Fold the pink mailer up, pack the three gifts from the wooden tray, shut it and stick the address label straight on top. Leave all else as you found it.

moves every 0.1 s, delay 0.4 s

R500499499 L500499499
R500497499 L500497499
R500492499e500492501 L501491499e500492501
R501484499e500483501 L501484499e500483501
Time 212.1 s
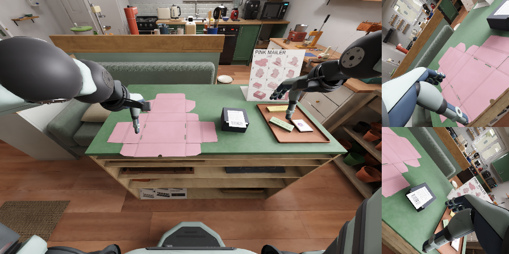C547 R573563334500600500499500600081t513490603i518589604m503590605r489590602e537506254 L463571326500600500500500400081t513510603i518411604m503411605r489410602e410519263 E500547

R501476498e501477501 L501477498e501477501
R501472498e502477500 L500472498e501476499
R500473499e501478500 L500472499e501477499
R500477499e501479501 L500477499e501478501
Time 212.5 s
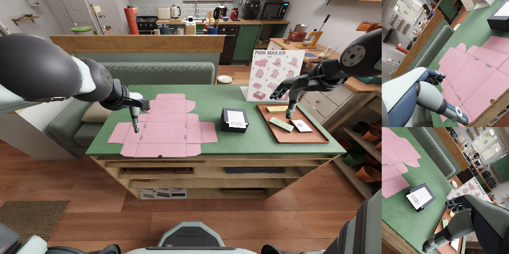C547 R573562334500600500499500600081t513490603i518589604m503590605r489590602e537507253 L463570326500600500500500400081t513510603i518411604m503411605r489410602e411520263 E500547

R500479499e500479501 L501479499e500479501
R501479499e501479501 L501479499e500479501
R501478499e501479501 L500478499e500479501
R500478499e500479501 L500478499e500479501
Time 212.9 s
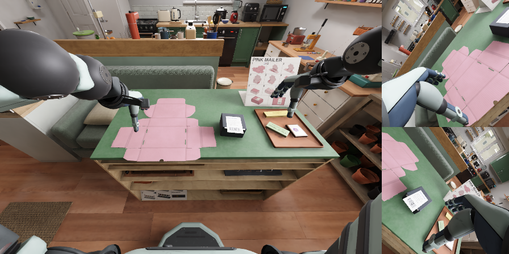C547 R573561334500600500499500600081t513490603i518589604m503590605r489590602e538507253 L463569326500600500500500400081t513510603i518411604m503411605r489410602e411520263 E500547

R500482498e499479502 L500481499e499480502
R500489498e499483503 L500488499e499484503
hold
R500499500
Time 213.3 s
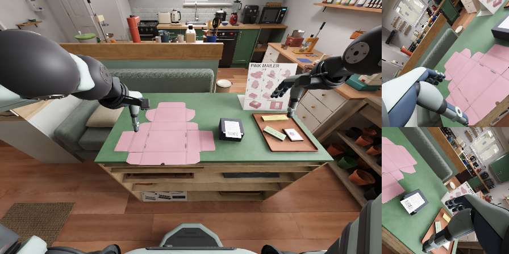C547 R573561334500600500499500600081t513490603i518589604m503590605r489590602e538507253 L463569326500600500500500400081t513510603i518411604m503411605r489410602e411520262 E500547

hold
hold
hold
L501499498 B500503500
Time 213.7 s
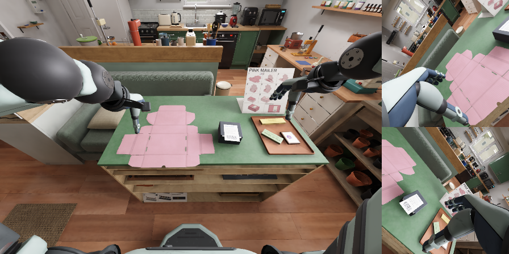C547 R573563334500600500499500600081t513490603i518589604m503590605r489590602e537506254 L463571327500600500500500400081t513510603i518411604m503411605r489410602e410519263 E500547

B501511501
B502524501
B502538502
B503549502
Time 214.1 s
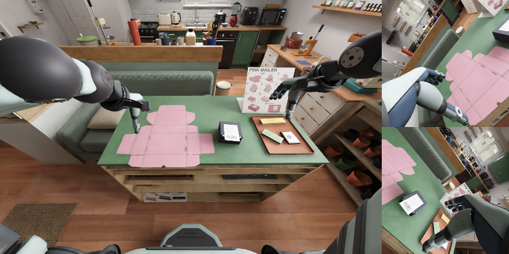C547 R573563334500600500499500600081t513490603i518589604m503590605r489590602e537506254 L463571326500600500500500400081t513510603i518411604m503411605r489410602e410519263 E500547

B503555503
B504558503
B503557503
B503552502
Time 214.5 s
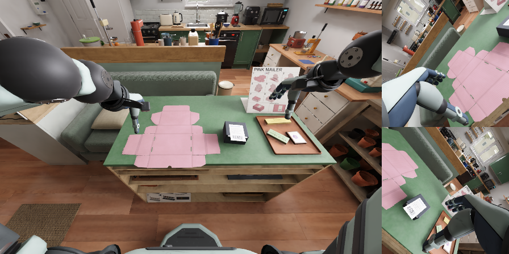C547 R572563334499600500499500600081t513490603i518589604m503590605r489590602e537506253 L462571326499600500500500400081t513510603i518411604m503411605r489410602e410519263 E500547

B503543502
B502532501
B501519501
hold
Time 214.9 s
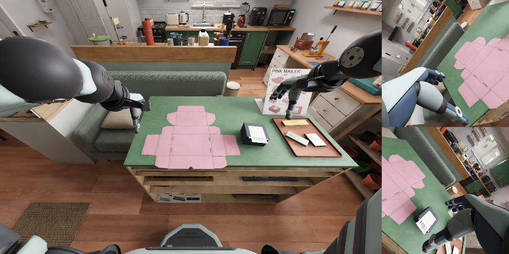C547 R573563334500600500499500600081t513490603i518589604m503590605r489590602e541506253 L463571326500600500500500400081t513510603i518411604m503411605r489410602e414519263 E500547

hold
hold
hold
hold
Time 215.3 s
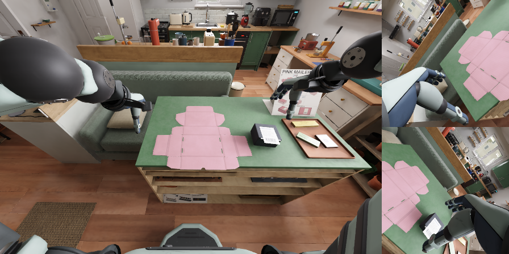C547 R574562334500600500499500600081t513490603i518589604m503590605r489590602e540506253 L464571326500600500500500400081t513510603i518411604m503411605r489410602e413519263 E500547

hold
hold
hold
hold
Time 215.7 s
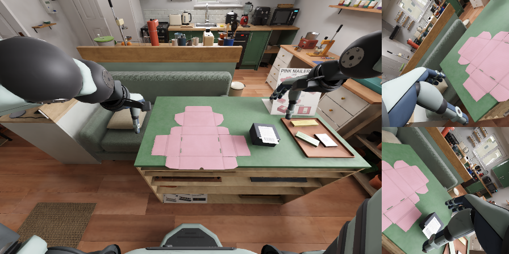C547 R573563334499600500499500600081t513490603i518589604m503590605r489590602e537506254 L463571326499600500500500400081t513510603i518411604m503411605r489410602e410519263 E500547

E500506
E500522
E500540
E499545
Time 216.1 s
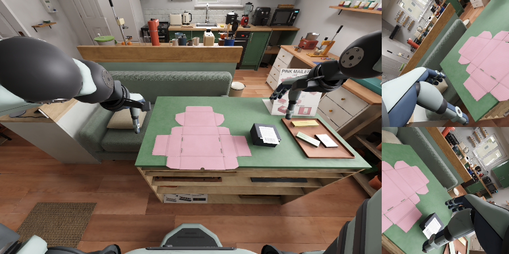C547 R573563334500600500499500600081t513490603i518589604m503590605r489590602e537506254 L463571326500600500500500400081t513510603i518411604m503411605r489410602e411519263 E500547

hold
hold
hold
hold
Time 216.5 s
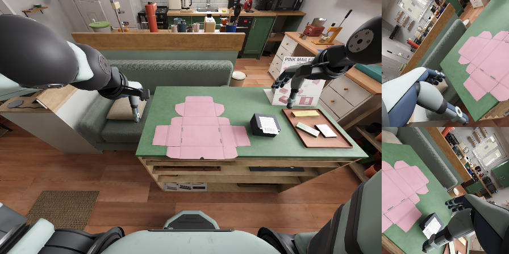C552 R573561335500600500499500600081t513490603i518589604m503590605r489590602e537504255 L463569328500600500500500400081t513510603i518411604m503411605r489410602e411517264 E500552

hold
hold
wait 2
R501502500
R502508502499499501500e507499504
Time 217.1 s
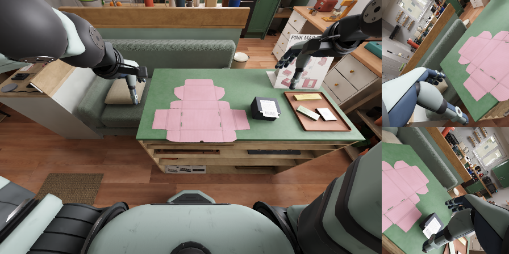C557 R573560336500600500498500600081t513490603i518589604m503590605r489590602e537503256 L463568329500600500500500400081t513510603i518411604m503411605r489410602e410516265 E500557

R503515505499498502500e515498506
R504523508498497503500e521497507
R503530509497496503500e526498510
R502536509497495503500e532499511
R500541509497494503500e537500512
R496544508497493503500e542503513
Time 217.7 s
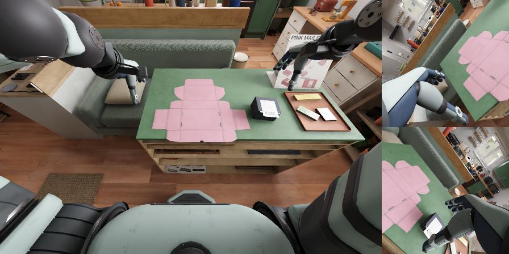C557 R574563338498600499497501600081t513490603i518589604m503590605r489590602e540502257 L463568329500600500500500400081t513510603i518411604m503411605r489410602e411516265 E500557

R492545506498492503500e545506513
R489545502498492503500e548510513
R486542500498491502500e550513512
R484538498499490501500e551518511
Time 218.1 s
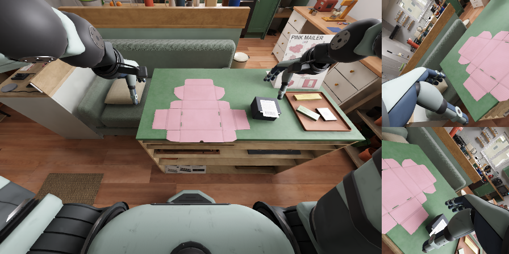C557 R574577342494600494490506599081t513490603i518589604m503590605r489590602e553502262 L463568329500600500500500400081t513510603i518411604m503411605r489410602e410516265 E500557

R483531496500489501500e550522508
R484525494501490500500e548525506
R486519494503490499500e546527504
R489513494504490499500e542528502
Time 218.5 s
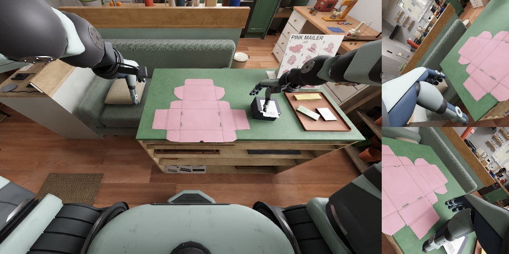C557 R569596343491599489478509597081t513490603i518589604m503590605r489590602e573505267 L463568329500600500500500400081t513510603i518411604m503411605r489410602e410516265 E500557

R492508494504491498500e538529499
R496503494504493498500e533529498
R499501494504494497500e529527496
R501499495504495497500e523524496
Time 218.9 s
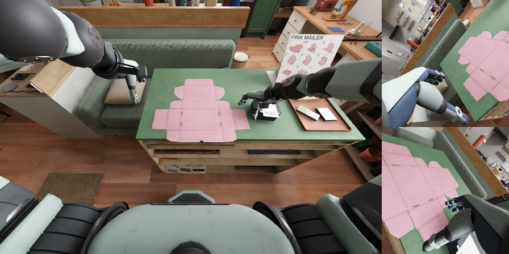C557 R563608342492599490464507593081t513490603i518589604m503590605r489590602e593515269 L463568329500600500500500400081t513510603i518411604m503411605r489410602e410516265 E500557

R503498496504496497500e518520496
R504497497503497498500e514516497
R503498497502498499500e509511498
R501499498501499499500e505506499
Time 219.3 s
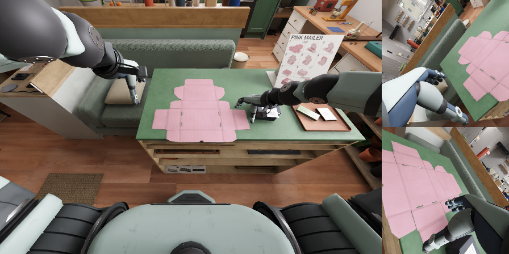C557 R561610340496600495454503589081t513490603i518589604m503590605r489590602e608527268 L463568329500600500500500400081t513510603i518411604m503411605r489410602e410516265 E500557

R500499499
hold
hold
hold
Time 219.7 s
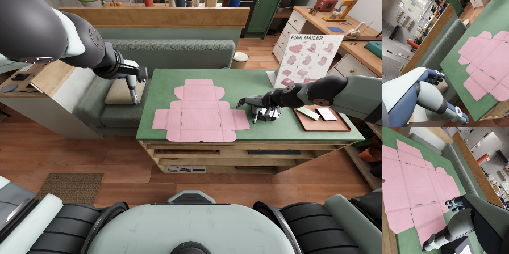C557 R563609339499600499450500587081t513490603i518589604m503590605r489590602e614534266 L463568329500600500500500400081t513510603i518411604m503411605r489410602e410516265 E500557

hold
hold
R499499498
hold
R499499498
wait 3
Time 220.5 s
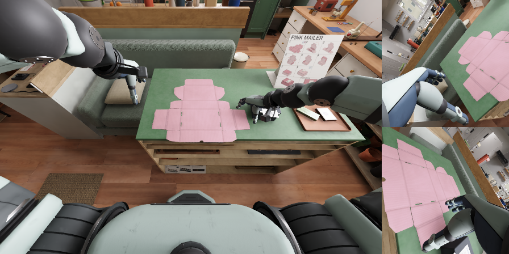C557 R563609339500600500450500586081t513490603i518589604m503590605r489590602e614534266 L463568329500600500500500400081t513510603i518411604m503411605r489410602e410516265 E500557

L499501500
L500505501499502501500
L501511504498505501500e502499502
R500499499 L501518507498507501500e504498501
L501523509497509502500e504499502
L500528509497510502500e505499504
L498531510497512501500e505499504
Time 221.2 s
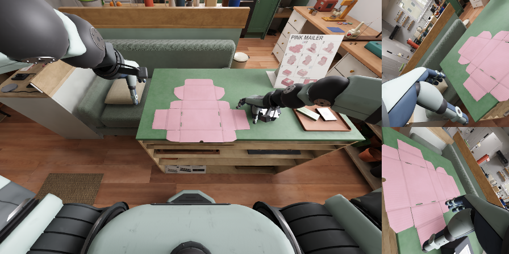C557 R563609339500600500450500586081t513490603i518589604m503590605r489590602e615534266 L463569329499600499499499400081t513510603i518411604m503411605r489410602e410516266 E500557

L495534509497513501500e505498503
L491536508497513500500e505499504
L488535507498512499500e505499503
L486533505499511498500e505499503
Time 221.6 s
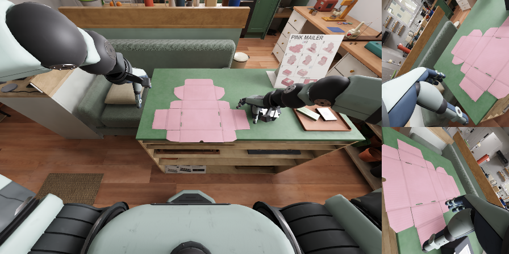C557 R563609339500600500450500586081t513490603i518589604m503590605r489590602e615534265 L463578333496600495487495401081t513510603i518411604m503411605r489410602e412515266 E500557

L483530503500510498500e505498503
L481526502501509497500e504498502
L479522501502508497500e504499502
L479518500503507497500e504499501
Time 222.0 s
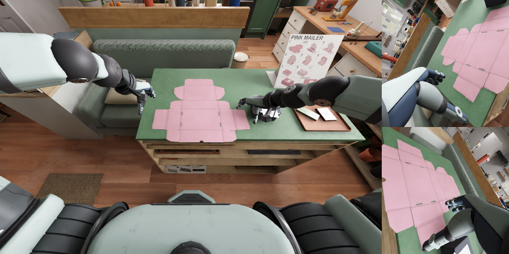C557 R563609339500600500450500586081t513490603i518589604m503590605r489590602e615534265 L460593337494599491470490405081t513510603i518411604m503411605r489410602e414515267 E500557

L480513499504505497500e503499501
L482509498504504498500e503499500
L484505498504503499500e502499501
L487503498503502499500e502499501
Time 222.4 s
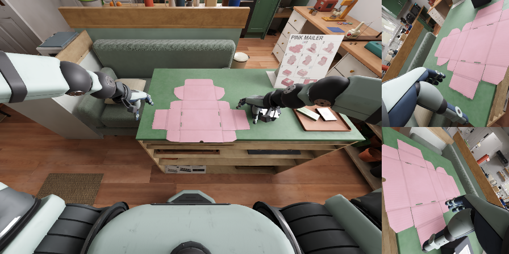C557 R563609339500600500450500586081t513490603i518589604m503590605r489590602e615534265 L453604338497600493457492410081t513510603i518411604m503411605r489410602e416514268 E500557

L492501499e501500501
L496501499e501501502
Le501501502
hold
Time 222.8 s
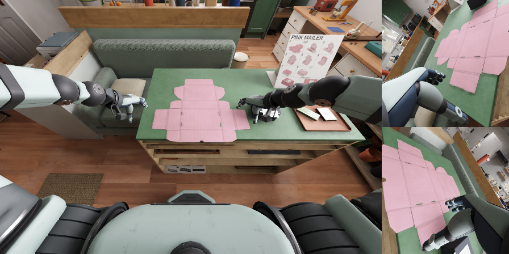C557 R563609339500600500450500586081t513490603i518589604m503590605r489590602e615534265 L445609338499600498451498413081t513510603i518411604m503411605r489410602e417513267 E500557

hold
hold
hold
L500499498
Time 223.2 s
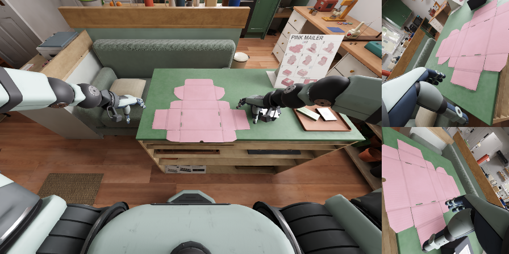C557 R563609339500600500450500586081t513490603i518589604m503590605r489590602e615534265 L443609338500600500451499413081t513510603i518411604m503411605r489410602e417512267 E500557

hold
L499499498
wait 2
R501512513498507499500 L510511513498493500500
R503524527496514499500 L521524528496486501500
R505531537494517498500 L526532537494482502500
R506531538495517498500 L527532538494482502500
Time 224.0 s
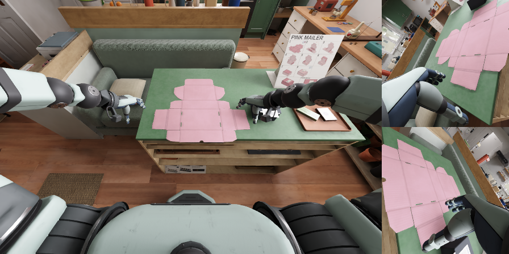C557 R563609339500600500450500586081t513490603i518589604m503590605r489590602e615534265 L443609338500600500451499413081t513510603i518411604m503411605r489410602e417512267 E500557

R505529534495517498500 L526530535495482501500
R504528531496517499500 L526528531496483501500
R504528531496517499500 L525528530496483501500
R504529529496516498500 L522529528496485501500
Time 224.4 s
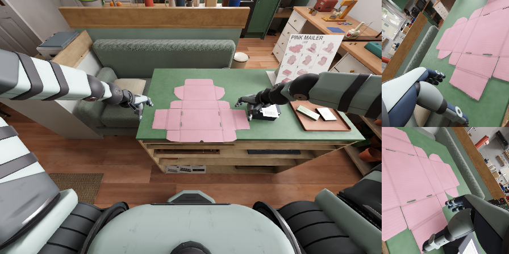C557 R564619350501600493467507594081t513490603i518589604m503590605r489590602e608534276 L451619349499600493468492405081t513510603i518411604m503411605r489410602e426516280 E500557

R502527521497511499500 L516528521497489501500
R500524511499506499500 L508525511499494501500
R500520502 L502520502500497500500
R500517498 L500516498
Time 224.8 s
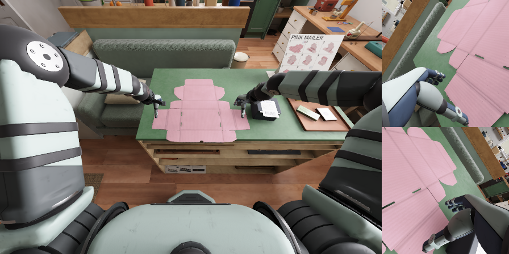C557 R566631363501599485491515598081t513490603i518589604m503590605r489590602e596539292 L462631363500599485492485401081t513510603i518411604m503411605r489410602e442527296 E500557

R500510498500500500500 L499510498
hold
R499500499
hold
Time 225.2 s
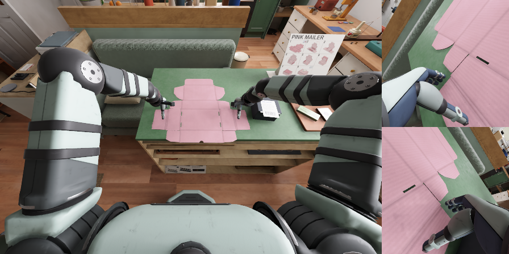C557 R567642367501599483499517599081t513490603i518589604m503590605r489590602e590546299 L465642367501598483501483402081t513510603i518411604m503411605r489410602e448537303 E500557

Lm500499500
R499502499 L499503498
R500504499 L499505498m500498500
R500505499 L499506498
R500504499
hold
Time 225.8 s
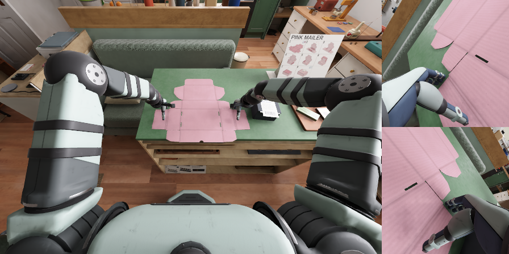C557 R567643368500599483499517599081t513490603i518589604m503590605r489590602e589548300 L465643367501599484501484401081t513510603i518411604m503411605r489410602e448539304 E500557

Rm501501501 Lm500497501
R500504497 L499505496
R500503486m501502501 L499504487m500496501
R500503475e513497491 L500503476
R500502468 L500502469
